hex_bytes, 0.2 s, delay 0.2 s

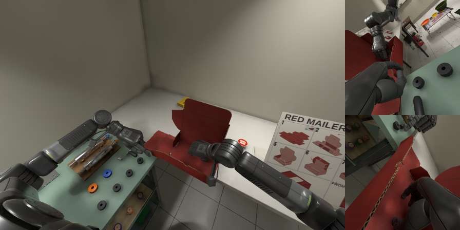R 115 553 344, 18 93 31, -86 0 52, 29, tips 14 16 125, 15 77 126, 6 43 74, -10 40 66, -22 39 59. L -167 535 369, 26 96 1, -91 25 33, 0, tips 32 -78 94, 29 -110 121, 6 -40 64, -10 -37 59, -22 -37 54. Base. Head 22 38. Camera 1391, -1 64 77, 100 1 0

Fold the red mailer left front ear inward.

800800800800800800D908008008008008008008008008008008008008008008008057FD8037FA7FB806FFF800800800800800800800800800800800800800800800800800800800800
